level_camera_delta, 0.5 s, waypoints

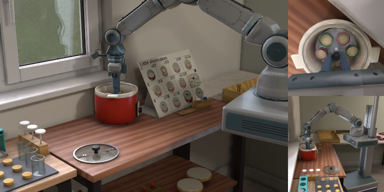R -115 537 1749, 0 100 0, 10 0 99, 20. Base. Camera 1343, 0 31 95, 100 1 0

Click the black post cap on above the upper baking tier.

R503526499500500500490 B500500500
